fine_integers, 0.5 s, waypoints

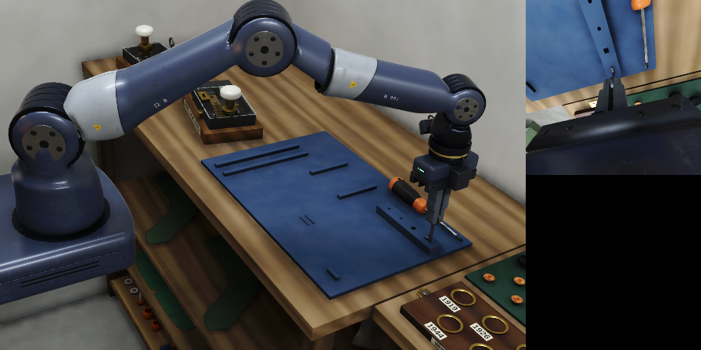R 643 -304 81, 0 -5 -100, 100 2 0, 4. Base. Camera -147 -972 755, 45 72 -53, 87 -50 7
64300,-30374,8125,21821,22156,-572,380,0,0,0

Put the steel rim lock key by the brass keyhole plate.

63010,-24967,16598,22012,21991,-523,0,-21,12,-3
